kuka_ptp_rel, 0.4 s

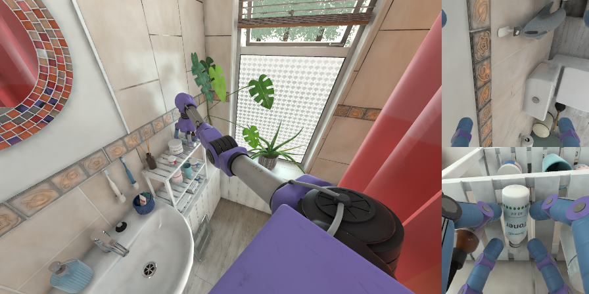R joints 70 15 34 45 -117 -39, 814 -449 450, 15 -2 -99, 41 91 4, 53, tips 0 -36 178, 37 0 179, 0 36 178, -36 0 179. L joints 41 129 139 -87 96 -98, 351 371 754, 41 15 -90, -22 -94 -26, 195, tips 0 110 179, 110 0 179, 0 -110 179, -110 0 179. Head -43 35. Camera 84 -60 971, 60 -55 -58, -68 -73 0

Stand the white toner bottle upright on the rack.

R: PTP_REL {A1 1.77, A2 -1.95, A3 -3.20, A4 -6.48, A5 2.52, A6 -0.26}
R: GRIP(55.0)
R: SET_index({index_x 0.9, index_y 0.3, index_z -0.2})
L: PTP_REL {A1 -0.02, A2 0.07, A3 0.00, A4 0.07, A5 -0.08, A6 0.01}
